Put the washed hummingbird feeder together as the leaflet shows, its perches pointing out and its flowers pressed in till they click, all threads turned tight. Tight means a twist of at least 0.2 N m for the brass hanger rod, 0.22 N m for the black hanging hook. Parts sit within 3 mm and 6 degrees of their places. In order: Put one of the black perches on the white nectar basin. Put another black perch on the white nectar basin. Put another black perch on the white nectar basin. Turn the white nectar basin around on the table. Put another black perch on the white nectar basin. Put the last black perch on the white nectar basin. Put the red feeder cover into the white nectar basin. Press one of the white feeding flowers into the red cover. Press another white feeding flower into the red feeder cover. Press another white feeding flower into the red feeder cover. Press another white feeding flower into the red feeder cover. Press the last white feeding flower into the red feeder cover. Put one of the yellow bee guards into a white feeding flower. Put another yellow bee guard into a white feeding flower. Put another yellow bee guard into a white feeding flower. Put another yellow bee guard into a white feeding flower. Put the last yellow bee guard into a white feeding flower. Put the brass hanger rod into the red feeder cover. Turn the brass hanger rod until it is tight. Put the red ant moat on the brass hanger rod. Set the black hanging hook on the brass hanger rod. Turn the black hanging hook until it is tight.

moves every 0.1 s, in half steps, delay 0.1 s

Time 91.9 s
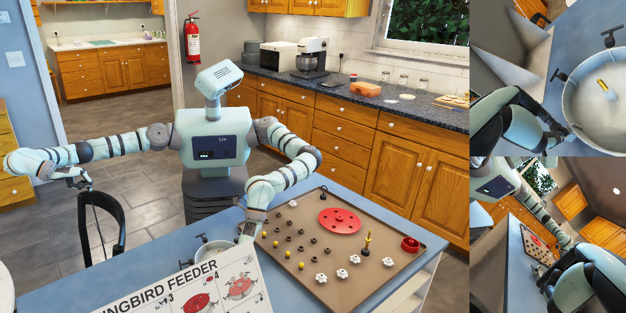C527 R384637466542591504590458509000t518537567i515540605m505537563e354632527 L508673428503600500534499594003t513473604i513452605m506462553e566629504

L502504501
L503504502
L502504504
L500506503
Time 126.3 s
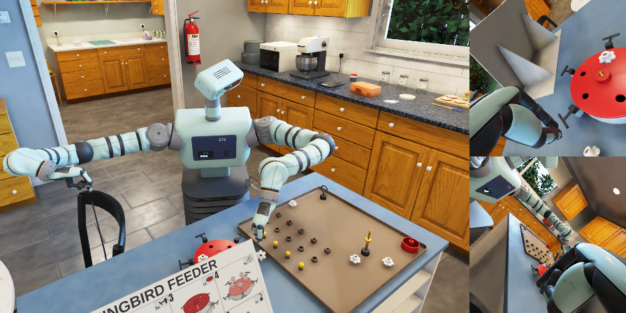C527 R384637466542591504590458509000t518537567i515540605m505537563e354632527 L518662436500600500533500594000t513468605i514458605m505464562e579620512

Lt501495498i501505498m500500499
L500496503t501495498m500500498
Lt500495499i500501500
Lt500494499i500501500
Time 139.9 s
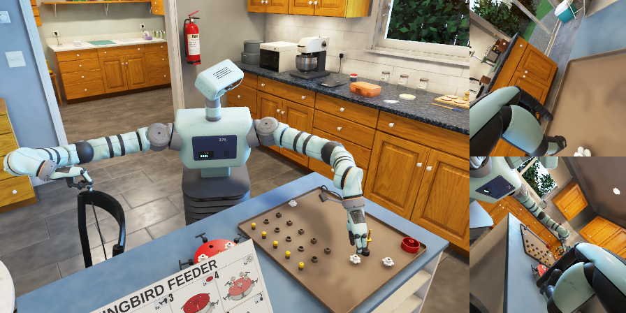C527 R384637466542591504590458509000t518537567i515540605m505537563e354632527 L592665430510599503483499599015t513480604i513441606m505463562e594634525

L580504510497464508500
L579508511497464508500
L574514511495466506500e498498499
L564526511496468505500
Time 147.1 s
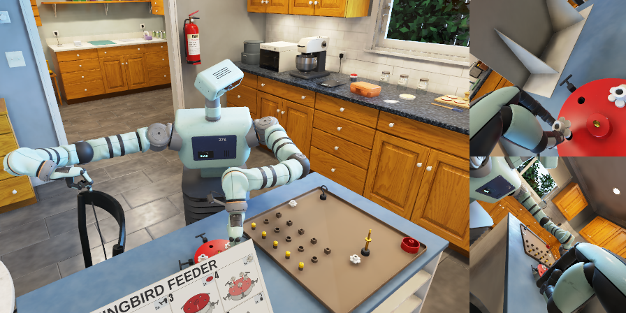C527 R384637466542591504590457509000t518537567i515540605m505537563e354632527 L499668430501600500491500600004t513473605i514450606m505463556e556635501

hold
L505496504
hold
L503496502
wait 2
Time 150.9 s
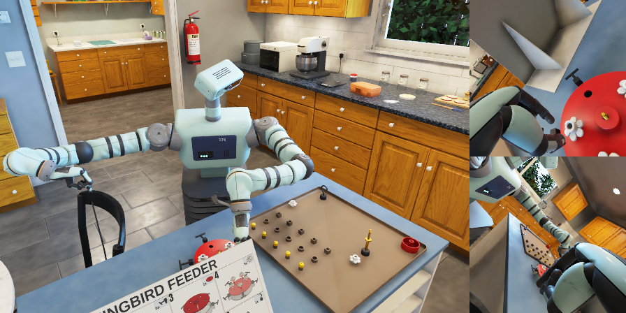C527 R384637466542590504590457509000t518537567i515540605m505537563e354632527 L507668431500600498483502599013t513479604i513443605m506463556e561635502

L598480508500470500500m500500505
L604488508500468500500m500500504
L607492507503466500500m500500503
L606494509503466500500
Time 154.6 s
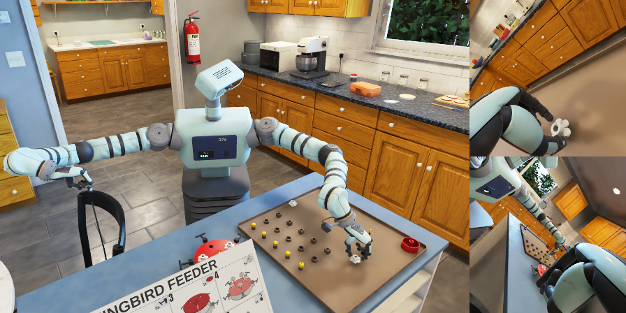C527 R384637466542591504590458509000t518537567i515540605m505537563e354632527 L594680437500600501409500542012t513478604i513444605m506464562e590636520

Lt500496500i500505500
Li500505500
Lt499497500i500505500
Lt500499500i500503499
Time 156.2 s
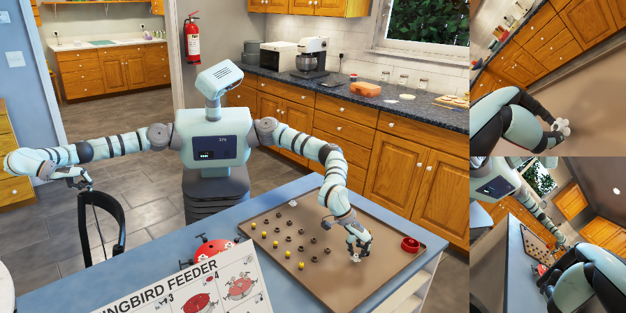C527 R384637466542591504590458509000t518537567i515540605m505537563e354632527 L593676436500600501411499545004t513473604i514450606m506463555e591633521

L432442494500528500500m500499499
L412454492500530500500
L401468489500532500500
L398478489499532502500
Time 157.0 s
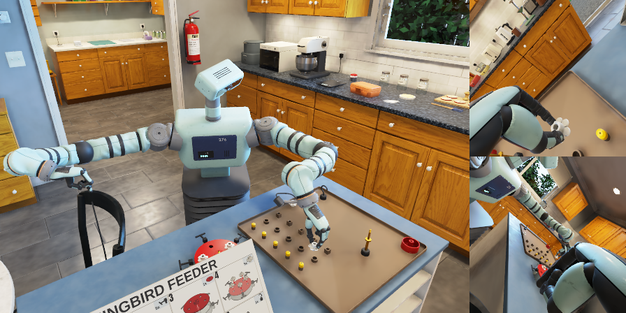C527 R384637466542591504590458509000t518537567i515540605m505537563e354632527 L553662431501600500440500580004t513473604i514450606m506462553e579630511

L397496488499532502500
L397498491499532502500
L400498490499532502500
L400496490499532502500
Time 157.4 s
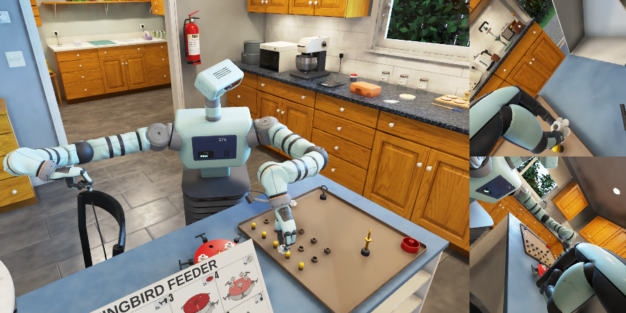C527 R384637466542591504590458509000t518537567i515540605m505537563e354632527 L530662428500600500462500593004t513473604i514450606m506462553e568632505

L398498489499532502500
L398500489500532500500e432500477
L400502490499532502500e430500480
L401508489499532502500e426506485
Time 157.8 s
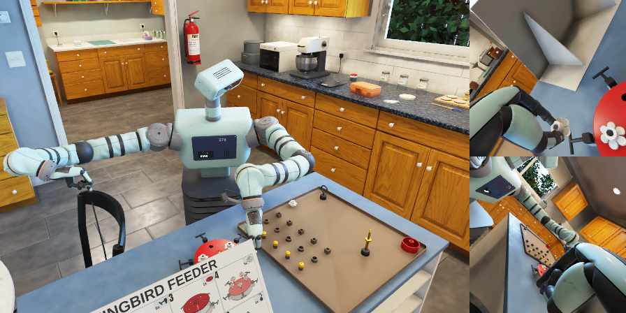C527 R384637466542591504590458509000t518537567i515540605m505537563e354632527 L507663425500600501486499599004t513473604i514450606m506462553e554632500

L412516492499530502500
L432528494499524502500
L460524497499516502500
L487510500499508502500
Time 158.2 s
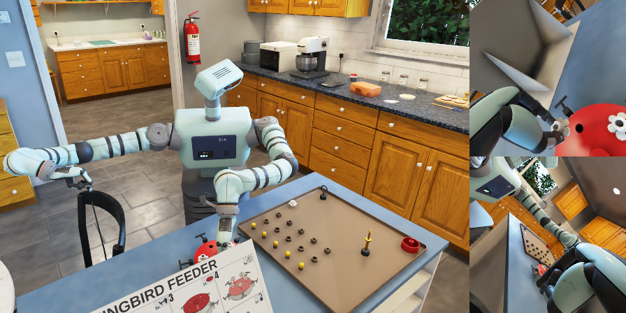C527 R384637466542591504590458509000t518537567i515540605m505537563e354632527 L489668422500600501506499600004t513473604i514450606m506462553e542634498

L500500503
Lt502489497m500500499
hold
hold
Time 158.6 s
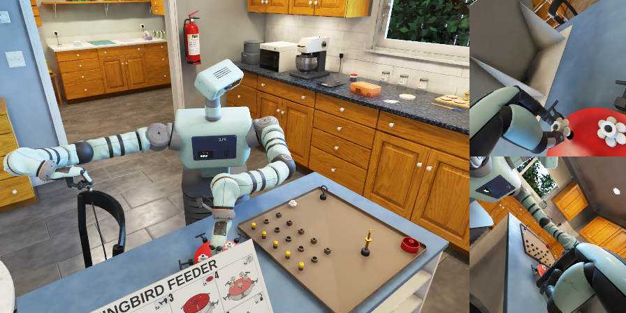C527 R384637466542591504590458509000t518537567i515540605m505537563e354632527 L488668422500600500508500600004t513473604i514450606m506462553e542635498

hold
L506496502
hold
hold
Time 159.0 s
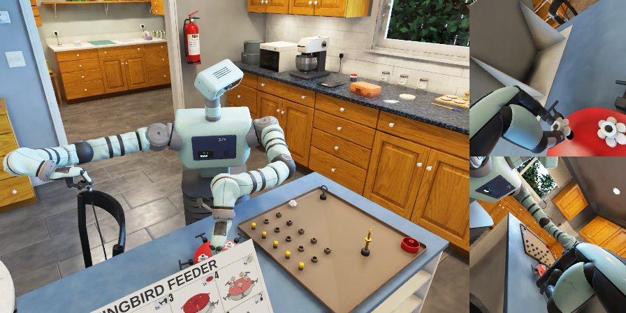C527 R384637466542591504590458509000t518537567i515540605m505537563e354632527 L488668422500600500508500600004t514473604i514450606m506462552e543635498

hold
L502498504
L502500507
L501504508497500500500
L502506507
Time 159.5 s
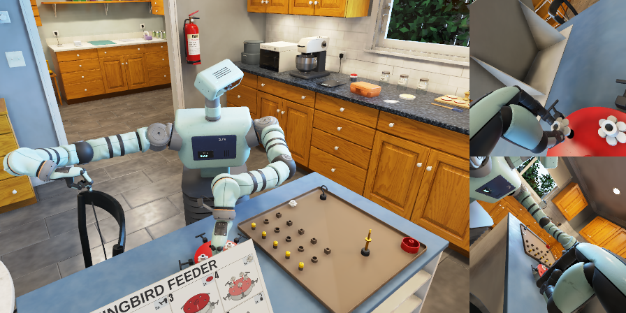C527 R384637466542591504590457509000t518537567i515540605m505537563e354632527 L488669422499600500508500600004t514473604i514450606m506462552e544636499

L502506504
L502506504
L502504504
L502504504497500500500
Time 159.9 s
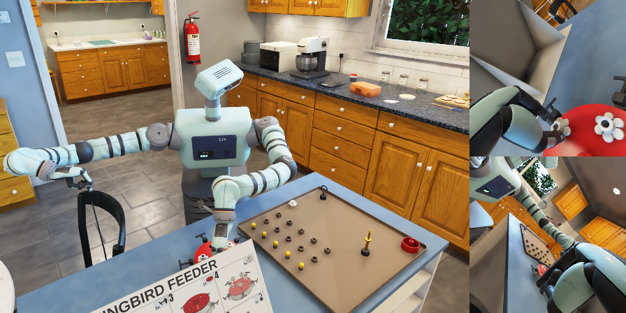C527 R384637466542591504590458509000t518537567i515540605m505537563e354632527 L488671423500600499508501600004t514473604i514450606m506462552e544637499

L500504503
L500502503
L502504504
L502506504
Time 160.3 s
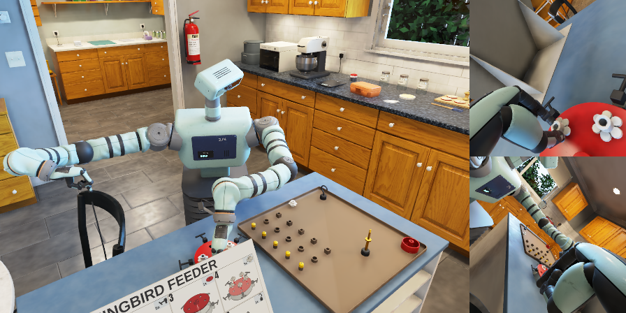C527 R384637466542591504590458509000t518537567i515540605m505537563e354632527 L488673423499600498508502600004t514473604i514450606m506462552e545638499

L503506502
L502508504
L502508504
L502514504
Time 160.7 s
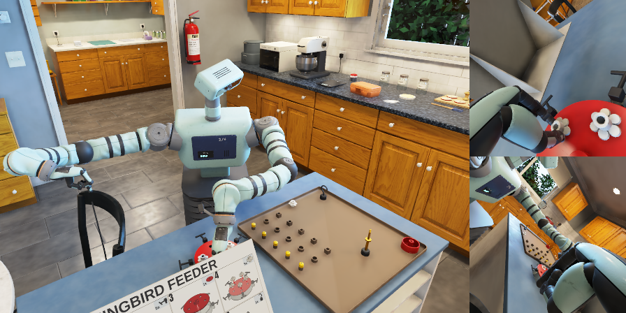C527 R384637466542591504590458509000t518537567i515540605m505537563e354632527 L488674423499600498508502600004t514473604i514450606m506462552e545639499

L502516501
L502516501
Lt500491497i501512496
hold
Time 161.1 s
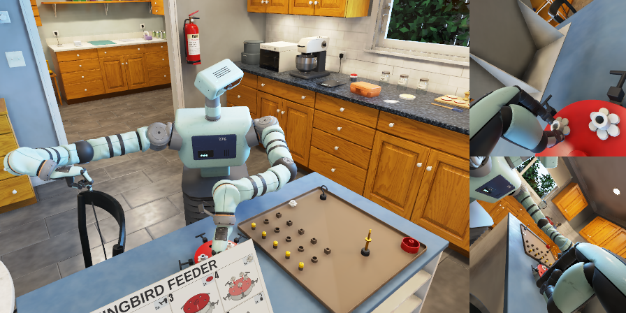C527 R384637467542591504590458509000t518537567i515540605m505537563e354632527 L488674423499600497508503600004t513472604i513450606m506462552e544639499

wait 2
L503508502t500493498i501509497
L503502502t500498499i500503499
L503500502t500501500i500499500
L505498504t500501500i500498500
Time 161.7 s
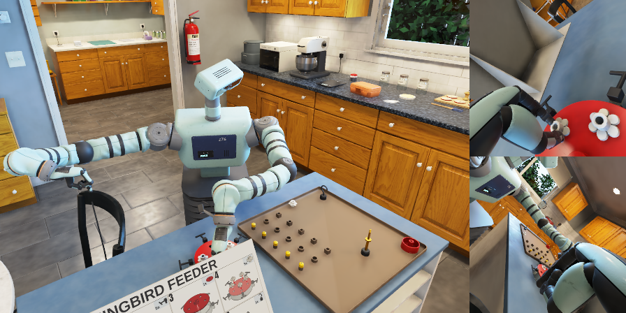C527 R384637466542591504590457509000t518537567i515540605m505537563e354633527 L488674423499600498508502600005t513474604i513450605m506462552e544639499

L504486505t500502500i500497500
L505472506500502500500t500502500i500497500
L518464519500510500500t500505500i500493500m500500501
L534464535500518500500i500494500m500502503
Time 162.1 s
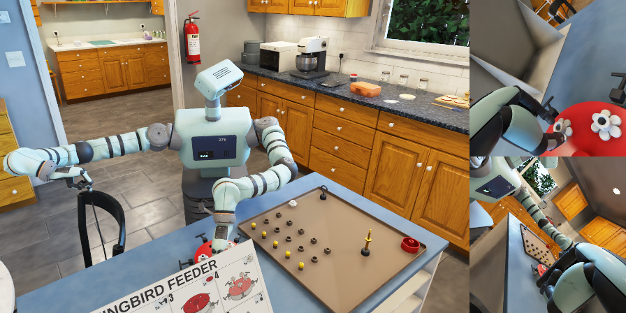C527 R384637466542591504590458509000t518537567i515540605m505537563e354632527 L489671423499600498510502599009t513476604i513446605m506462552e548637499

L553472552502526501500m500502506
L569480564503530500500i500499500m500502506
L575486571503532500500m499500505
L573490572503534500500m499499504
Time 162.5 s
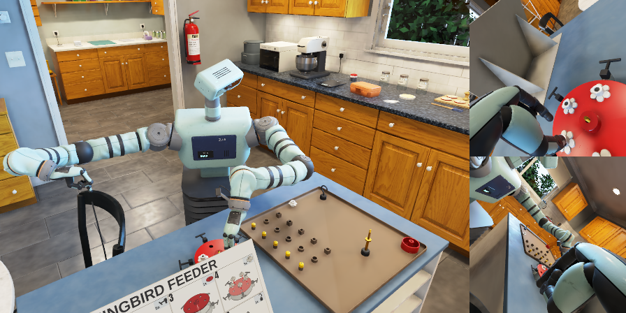C527 R384637466542591504590457509000t518537567i515540605m505537563e354632527 L501666435499600498529502596014t513479604i513441605m506465558e568639505

L573494572503534500500m500499503e589502548
L573496572503534500500
L576498572504534498500
L576498572504534498500
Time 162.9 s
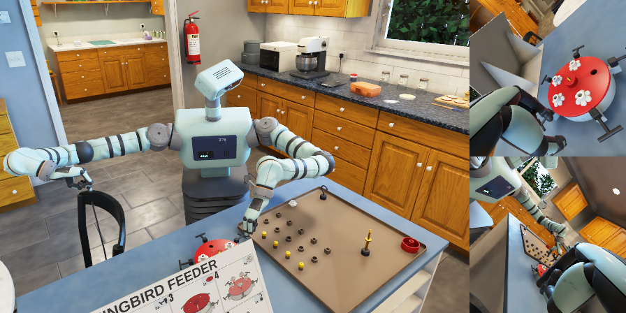C527 R384637466542590504590457509000t518537567i515540605m505537563e354633527 L516665451499600498553502585014t513480604i513441605m505464562e587639518

L575500573503534500500
L573502572503534500500
L575502571503534500500
L575506571503534500500
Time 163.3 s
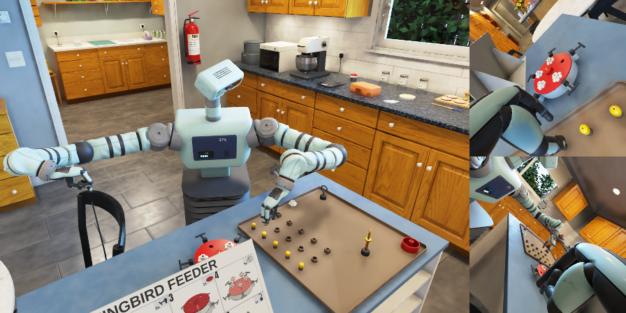C527 R384637466542590504590457509000t518537567i515540605m505537563e354633527 L533665466500600499572501569015t513480604i513441605m506464562e602638535

L572512571504534498500
L568516566504532498500
L555526553501528498500
L539534539501522498500
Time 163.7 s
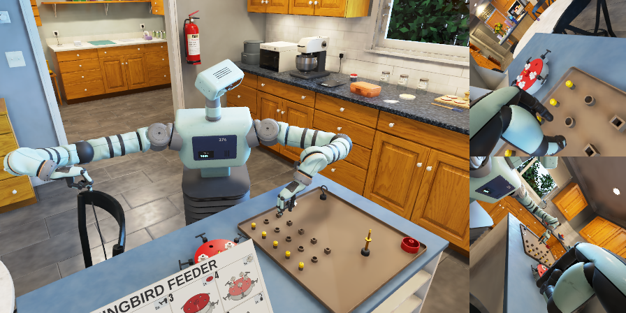C527 R384637466542591504590457509000t518537567i515540605m505537563e354633527 L547669480501600499587500550015t513480604i513441605m506464562e609636552

L522522521503514500500
hold
hold
L500498503
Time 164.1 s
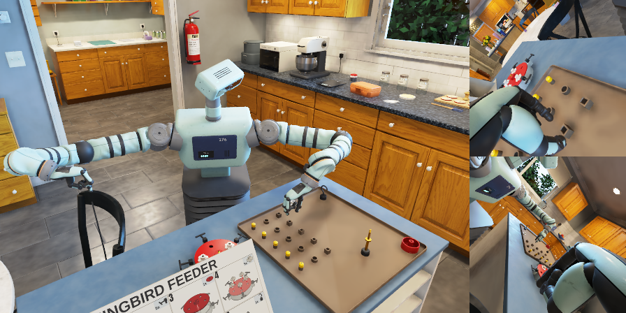C527 R384637466542591504590458509000t518537567i515540605m505537563e354633527 L551673484501600500591499542015t513480604i513441605m506464562e610636554

B499500500
B491503500
B477507501
B463511502
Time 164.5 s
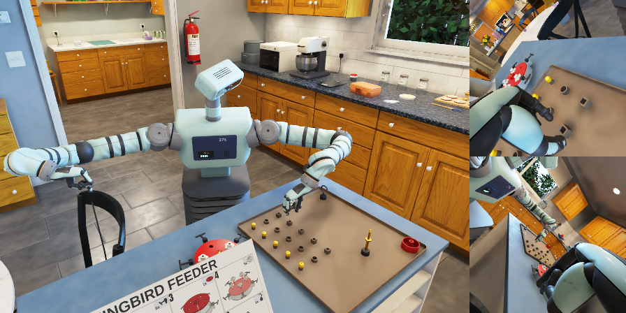C527 R385638468542590505590457509000t518537567i515540605m505537563e355633532 L551674486501600501591499542015t513480604i513441605m506464562e611636559

B455514502
B455514501
B462511501
B475507501
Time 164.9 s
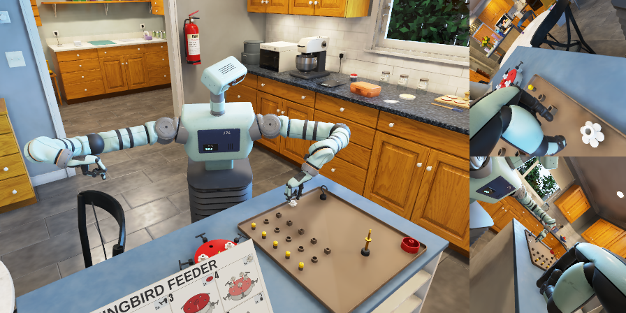C527 R390636490542591504590458510000t518537567i515540605m505537563e359632550 L557672509501600500591500542015t513480604i513441605m506464562e615636579

hold
hold
hold
hold
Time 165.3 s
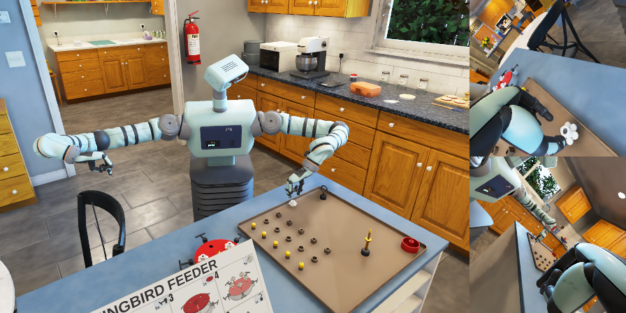C527 R391638491542591505590458509000t518537567i515540605m505537563e360633552 L557674510501600501591499543015t513480604i513441605m506464562e615637581

hold
hold
hold
hold
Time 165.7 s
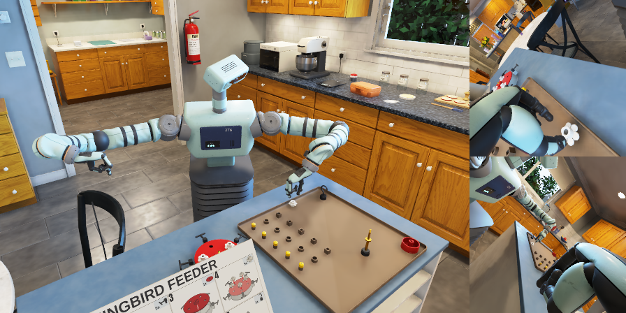C527 R391637493542591504590458509000t518537567i515540605m505537563e360633552 L557673512501600500591499542015t513480604i513441605m506464562e616636581

hold
hold
L498512503
L496530502499500502500
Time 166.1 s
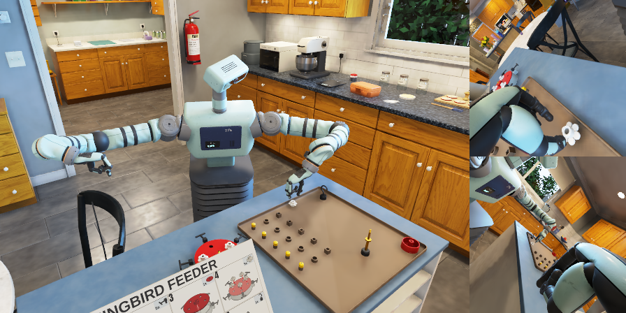C527 R391637492542591504590458509000t518537567i515540605m505537563e360633552 L557673511501600500591499543015t513480604i513441605m506464562e616637581

L497532500
L502524501
L500512503
L500502503
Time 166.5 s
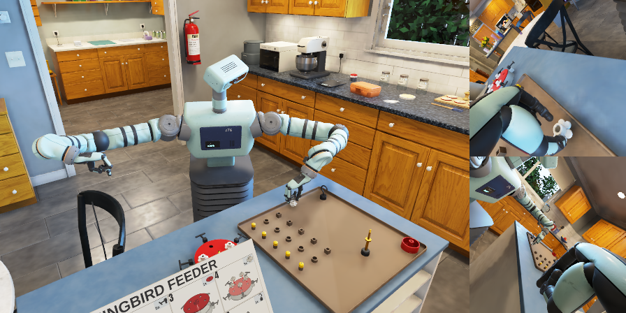C527 R391637492542591504590458509000t518537567i515540605m505537563e360633552 L557680511500600500591500542015t513480604i513441605m506464562e615640581

hold
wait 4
L499496502
hold
hold
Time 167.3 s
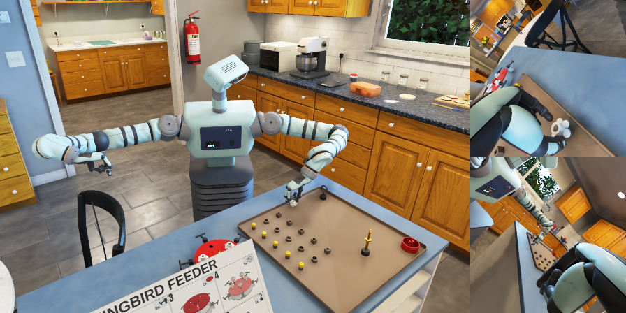C527 R391637492542591504590458509000t518537567i515540605m505537563e360633552 L556680511500600500591500542015t513480604i513441605m506464562e615640581

L500498503
hold
Lt500496501i500505500
hold
Lt500496500i500505500
Lt500495500i500505500
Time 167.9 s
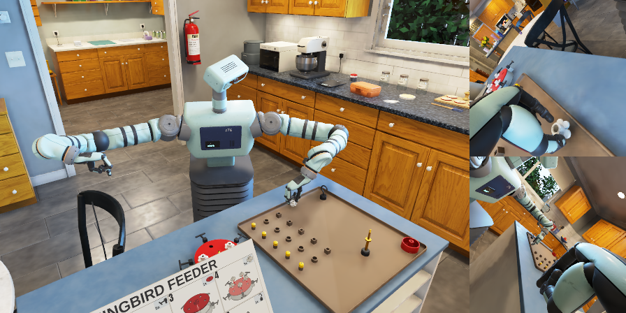C527 R391637492542591504590458509000t518537567i515540605m505537563e360633552 L556680511500600500591500542010t513477605i513445606m506464562e615640581

Lt499495500i500505500
Lt499495500i500506500
Lt500498499i500503499
Lt501494498i501507498m500500499
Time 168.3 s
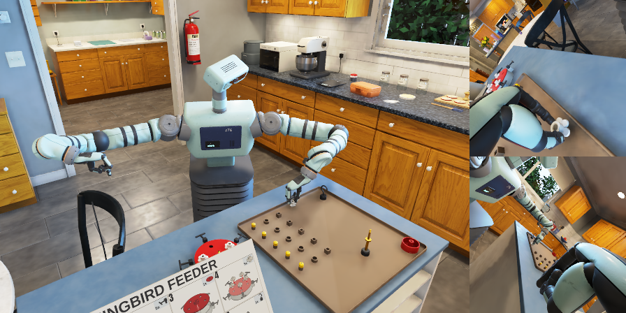C527 R391637492542591504590458509000t518537567i515540605m505537563e360633552 L556680511500600500591500542005t512474605i513449606m506464562e615640581

Lt502490496i502510496m500500497
Lt502488496i502511496
Lt501488496i502511496m500500497
Lm500500497
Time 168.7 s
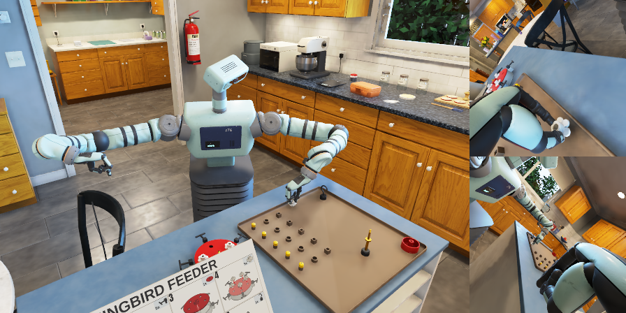C527 R391637492542591504590458509000t518537567i515540605m505537563e360633552 L556680511500600500591500542003t513473604i513450605m506464559e615640581

hold
Lm500500497
hold
L499488502
L497468500t501489497m500500498
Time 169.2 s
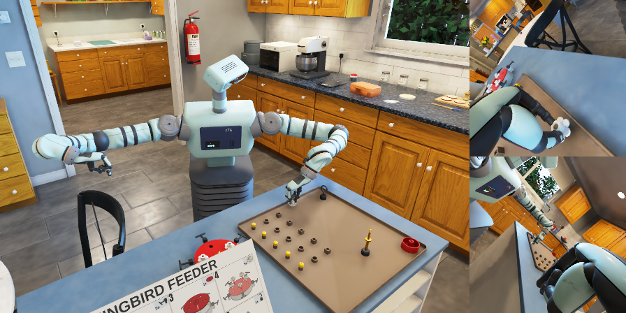C527 R391637492542591504590458509000t518537567i515540605m505537563e360633552 L556679511500600500591500542003t513473604i513450605m506463555e615640581

L485450494
L463438483
L441440471m500499499
L425452464499500502500
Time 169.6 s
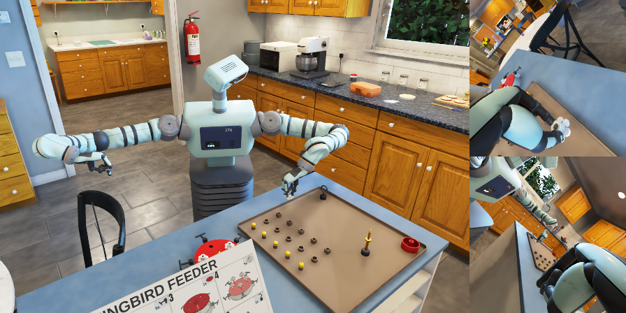C527 R391637492542591504590458509000t518537567i515540605m505537563e360633552 L549668507500600500591500542003t513473604i513450605m506463554e612637572

L414466458
L411476456
L409482458
L408488456
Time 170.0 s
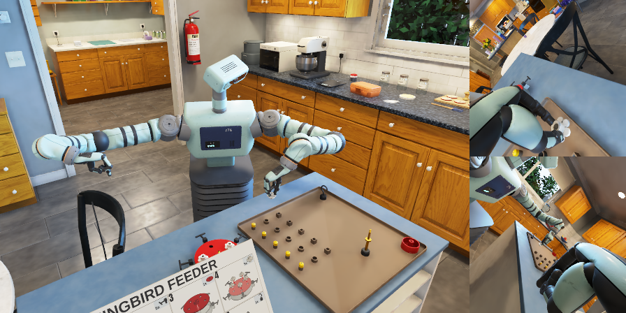C527 R391637492542591504590458509000t518537567i515540605m505537563e360633552 L527662495500600501591500542004t513473604i513450605m506462553e601638553

L408492456
L411496456
L420504460
L435516469
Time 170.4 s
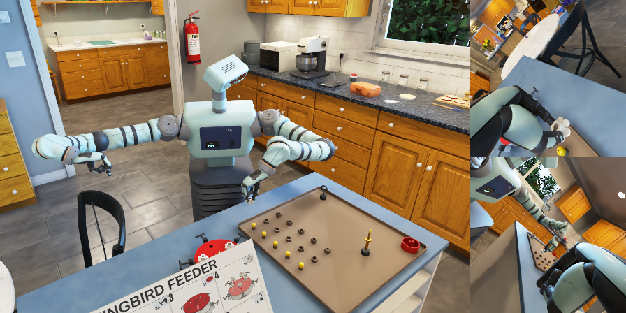C527 R390637492542591504590458509000t518537567i515540605m505537563e360632552 L509662486500600501591499542004t513473604i513450605m506462553e585639539

L459516482
L483506492
hold
hold
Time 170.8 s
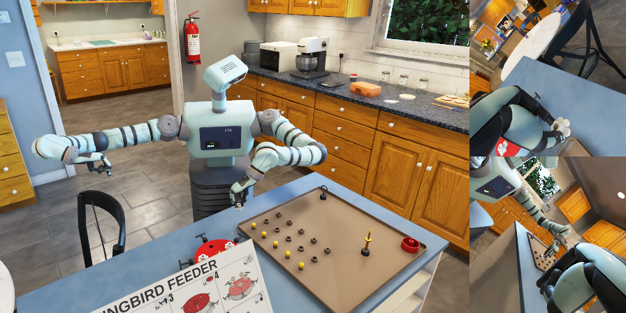C527 R391637492542591504590458509000t518537567i515540605m505537563e360632552 L504665483500600500591500542004t513473604i513450605m506462553e580640536

hold
hold
hold
B506495500
B517487500
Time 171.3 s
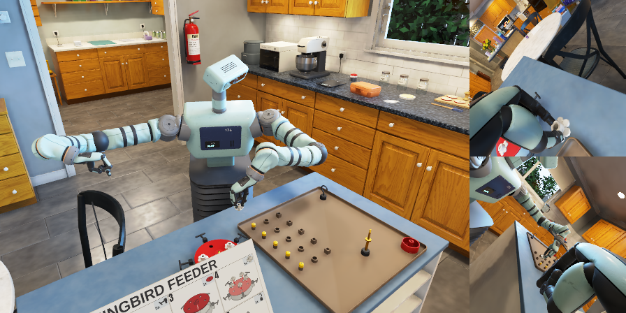C527 R390636492542591504590458509000t518537567i515540605m505537563e359633551 L504664483500600499591501542004t513473604i513450605m506462553e580640535

B529479500
B538473499
B544468499
B546467500
